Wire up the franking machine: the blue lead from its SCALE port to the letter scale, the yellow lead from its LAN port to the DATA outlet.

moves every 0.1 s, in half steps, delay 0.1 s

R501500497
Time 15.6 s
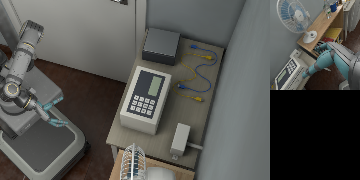C565 R426853395586537534517543411081t513490603i518589604m503590605e389841479

Rm500499500
Ri498500500m500484499
Ri496500500m500463488
Ri496500500m501453468
Ri497500500m502464463
Rm501484473
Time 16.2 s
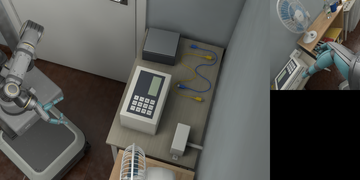C565 R426853395586538534517543411063t513490603i514589604m504541578e389842479

Rm501496488
Rm500499494
Rm500500496
R514502493499498503500t500506501i500495501m500500497
R536506486500494507500t500511501i500489501
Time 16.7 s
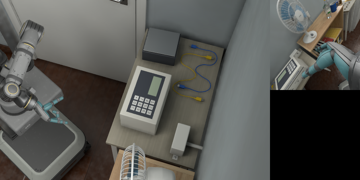C565 R427853395586538534517543411059t513491604i513587604m505537563e389841479

R570512476499488517500t500512501i500487501
R599516469498482525500t500512500i500487500
R624522467494474535500t500512500i500487500
R639526468492464543500t500512500i500488500
R646530478488454544500t500512500i500490500
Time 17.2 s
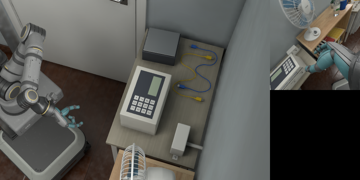C565 R448858390570555546521545413029t513510605i513566605m505537562e395835468

R644532489485444539500t500509500i500495500e559492404
R629536506479438523500t500502500i500496500
R604538523474432505500t500502500
R570540538475434483500t500504499i500494499
R539538549478438462500t501517496i502482495m500500498
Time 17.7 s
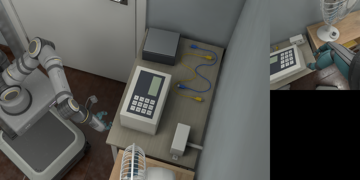C565 R471865391537572559548539422019t513517605i513560605m505536562e403834454

R512536554483448452500t500504499i500496499m501500500e472484523
R492534558485456448500t500497501i499506501m500500501e465480527
R481530555489468454500m500500501e467482526
R477528549492476462500e472484519
R480520532496484476500
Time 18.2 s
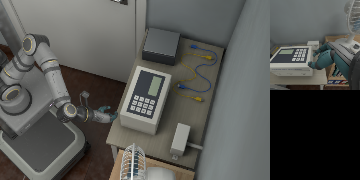C565 R472873405540566563582505443016t513520604i513559605m505536562e397830458

Rt500499500
R495502503
hold
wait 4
R499498496
hold
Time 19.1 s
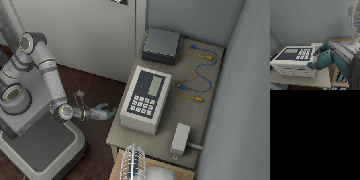C565 R471875407541565564584500446017t513519604i513560605m505536562e396829458

hold
hold
hold
B503505503
B508512509
B513522516
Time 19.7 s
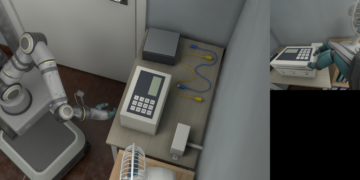C565 R473874409540564565585500447017t513519604i513560605m505536562e398829459

B518530521
B523538526
B527544532
B529550536
B532555539
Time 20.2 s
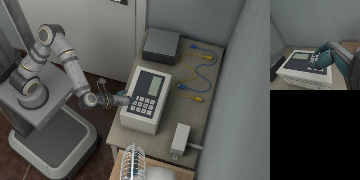C565 R495874426535565568589500454017t513519604i513560605m505536562e413829468

B534559541
B536562544
B536563544
B536562544
B535560543
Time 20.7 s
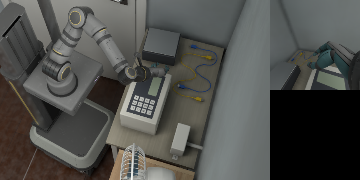C565 R534875465523565573595500470017t513519604i513560605m505536562e448829494

B533558541
B531554538
B528548534
R498498497502500499500 B525541530
B521534525
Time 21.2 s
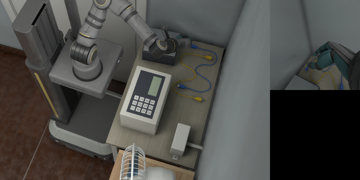C565 R559875499513565575599500483017t513519604i513560605m505536562e469829517

B516527519
B511519513
B506510507
hold
hold
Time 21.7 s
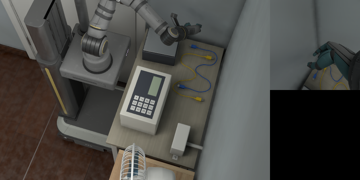C565 R566875511510564576599500487017t513519604i513560605m505536562e476829525

hold
hold
hold
hold
R501500497498500501500
R504504499492496510500
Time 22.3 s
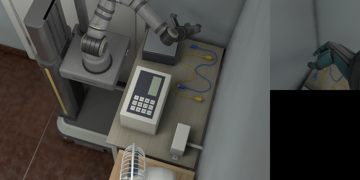C565 R565875511510564576599500487017t513519604i513560605m505536562e476829525

R509510499483490521500
R513520501473484535500
R516528502462482544500
R518534502456480546500e559544502
R518538502451476546500e563554502
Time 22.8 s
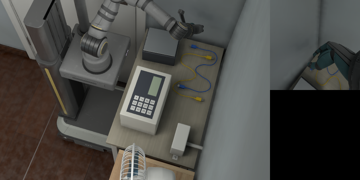C565 R567879511484578560597523495017t513519604i513560605m505536562e484834525

R518546502452474543500
R518556505453470541500
R519576504459462529500
R519592504472452519500
R517598501499450503500e544548483
